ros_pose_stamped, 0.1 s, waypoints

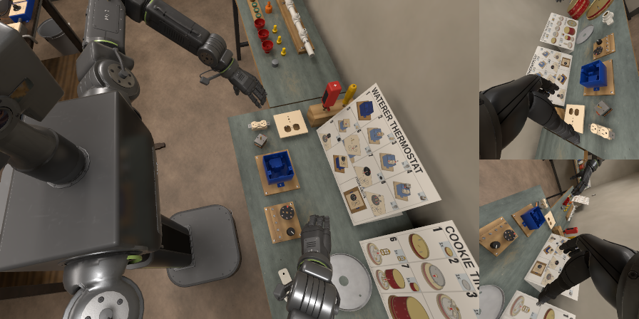R 462 -166 316, 50 -5 -86, 9 100 0, 81, tips 13 -10 103, 18 89 104, 3 90 105, -11 90 102, -24 88 86. L 392 328 269, 19 7 -98, -66 75 -8, 81, tips 13 10 103, 18 -89 104, 3 -90 105, -11 -90 102, -24 -88 86. Base. Camera 295 -187 953, 3 40 -92, 98 -20 -6
right_pose: {position: {x: 0.4615, y: -0.1663, z: 0.3159}, orientation: {x: 0.041, y: 0.965, z: -0.013, w: 0.260}}
right_gripper: {position: 0.0806}
right_thumb: {thumb_x: 0.0126, thumb_y: -0.0104, thumb_z: 0.1033}
right_index: {index_x: 0.0177, index_y: 0.0891, index_z: 0.1042}
right_middle: {middle_x: 0.0034, middle_y: 0.0897, middle_z: 0.1052}
right_ring: {ring_x: -0.0105, ring_y: 0.0901, ring_z: 0.1021}
right_little: {little_x: -0.0236, little_y: 0.0880, little_z: 0.0857}
left_pose: {position: {x: 0.3919, y: 0.3285, z: 0.2695}, orientation: {x: -0.357, y: 0.929, z: -0.003, w: 0.103}}
left_gripper: {position: 0.0806}
left_thumb: {thumb_x: 0.0127, thumb_y: 0.0103, thumb_z: 0.1033}
left_index: {index_x: 0.0177, index_y: -0.0890, index_z: 0.1043}
left_middle: {middle_x: 0.0033, middle_y: -0.0895, middle_z: 0.1053}
left_ring: {ring_x: -0.0105, ring_y: -0.0901, ring_z: 0.1021}
left_little: {little_x: -0.0236, little_y: -0.0879, little_z: 0.0857}
base: {forward: 0.0000, left: 0.0000, turn_left: 0.000}

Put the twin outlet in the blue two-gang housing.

right_pose: {position: {x: 0.4682, y: -0.1725, z: 0.3121}, orientation: {x: 0.043, y: 0.964, z: -0.010, w: 0.262}}
right_thumb: {thumb_x: 0.0125, thumb_y: -0.0103, thumb_z: 0.1033}
right_index: {index_x: 0.0178, index_y: 0.0890, index_z: 0.1043}
right_middle: {middle_x: 0.0033, middle_y: 0.0896, middle_z: 0.1053}
right_ring: {ring_x: -0.0106, ring_y: 0.0899, ring_z: 0.1022}
right_little: {little_x: -0.0236, little_y: 0.0878, little_z: 0.0858}
left_pose: {position: {x: 0.3983, y: 0.3226, z: 0.2688}, orientation: {x: -0.356, y: 0.929, z: -0.001, w: 0.102}}
left_thumb: {thumb_x: 0.0126, thumb_y: 0.0103, thumb_z: 0.1033}
left_index: {index_x: 0.0178, index_y: -0.0890, index_z: 0.1043}
base: {forward: 0.0067, left: -0.0051, turn_left: 0.004}
